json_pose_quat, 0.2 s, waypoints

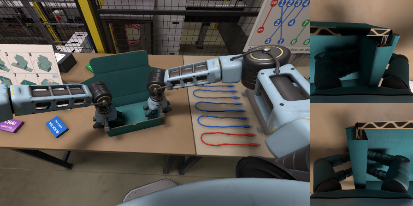R 447 -128 2, 0 -2 -100, 4 100 -3, 8, tips 19 -12 106, 19 12 107, -19 12 106, -19 -12 105. L 452 104 -3, 1 11 -99, 0 99 11, 3, tips 19 11 106, 19 -8 103, -19 -9 102, -19 10 104. Base. Camera 121 -20 566, 56 -16 -81, -28 -96 0
{"right": {"position": [0.447, -0.128, 0.002], "rotation": [0.002, -0.018, -1.000, 0.013], "gripper": 0.008, "thumb": [0.019, -0.012, 0.106], "index": [0.019, 0.012, 0.107], "middle": [-0.019, 0.012, 0.106], "ring": [-0.019, -0.012, 0.105]}, "left": {"position": [0.452, 0.104, -0.003], "rotation": [0.004, 0.000, 0.998, 0.056], "gripper": 0.003, "thumb": [0.019, 0.011, 0.106], "index": [0.019, -0.008, 0.103], "middle": [-0.019, -0.009, 0.102], "ring": [-0.019, 0.010, 0.104]}, "base": [0.000, 0.000, 0.000]}

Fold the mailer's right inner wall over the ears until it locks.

{"right": {"position": [0.447, -0.128, 0.014], "rotation": [0.003, -0.015, -1.000, 0.000], "gripper": 0.014, "thumb": [0.019, -0.017, 0.106], "index": [0.019, 0.015, 0.106], "middle": [-0.019, 0.015, 0.105], "ring": [-0.019, -0.016, 0.105]}, "left": {"position": [0.452, 0.105, -0.012], "rotation": [0.004, -0.004, 0.998, 0.055], "gripper": 0.000, "thumb": [0.019, 0.002, 0.098], "index": [0.019, 0.004, 0.094], "middle": [-0.019, 0.002, 0.094], "ring": [-0.019, -0.005, 0.093]}, "base": [0.000, 0.000, -0.001]}
